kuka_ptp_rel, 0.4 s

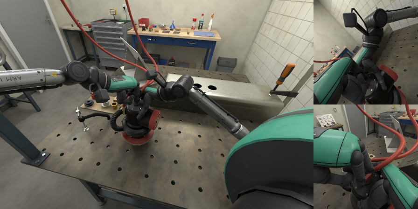R joints 7 45 -2 125 51 -65 57, 474 -195 202, 13 63 -77, 97 -24 -3, 77, tips 8 4 124, 21 95 125, 2 98 126, -14 97 121, -27 88 110. L joints 108 12 -111 85 -46 24 147, 455 -190 250, 4 -28 -96, -13 95 -28, 0, tips 21 -44 80, 18 -46 124, 6 -43 73, -10 -40 66, -22 -38 60. Torso joints 345. Base. Head -32 38. Camera 92 -47 563, 64 -42 -64, -53 -85 2

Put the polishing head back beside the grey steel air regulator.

R: PTP_REL {A1 0.02, A2 -0.02, A3 -0.03, A4 0.02, A5 -0.05, A6 -0.02, A7 0.02}
R: GRIP(62.5)
L: SET_middle({middle_x -0.5, middle_y -0.5, middle_z 1.2})
